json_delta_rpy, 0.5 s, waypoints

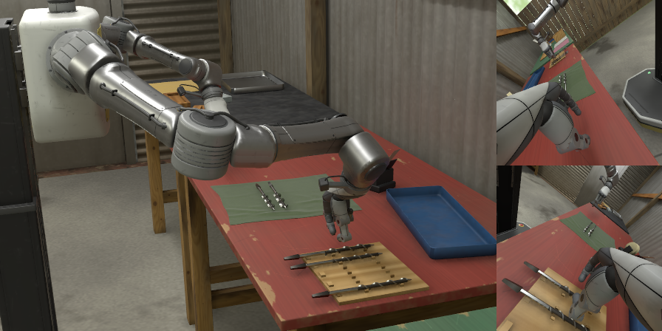R 573 -399 49, 0 -1 -100, -1 100 -1, 14, tips 16 29 122, 18 72 124, 7 47 80, -11 43 71. L 453 278 78, 0 0 -100, -11 99 0, 26, tips 14 -22 134, 17 -80 135, 7 -47 80, -10 -43 72. Base. Camera 49 -1749 680, 23 92 -31, 97 -25 -4

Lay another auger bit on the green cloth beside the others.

{"right": {"position": {"x": -0.7, "y": 1.6, "z": -36.8}, "thumb": {"thumb_x": -0.1, "thumb_y": -0.9, "thumb_z": 0.6}, "index": {"index_x": -0.2, "index_y": -0.2, "index_z": -0.1}, "middle": {"middle_x": 0.0, "middle_y": 0.4, "middle_z": -0.6}, "ring": {"ring_x": 0.0, "ring_y": 0.0, "ring_z": 0.1}}, "left": {"position": {"x": 0.3, "y": 0.0, "z": -0.2}, "rotation": {"roll": -0.1, "pitch": 0.0, "yaw": 0.0}, "thumb": {"thumb_x": -0.3, "thumb_y": -0.1, "thumb_z": 0.0}, "index": {"index_x": -0.1, "index_y": 0.0, "index_z": 0.0}, "middle": {"middle_x": -0.1, "middle_y": -0.3, "middle_z": -0.4}, "ring": {"ring_x": 0.0, "ring_y": 0.0, "ring_z": 0.1}}, "base": {"forward": 0.1, "left": -0.1, "turn_left": 0.0}}
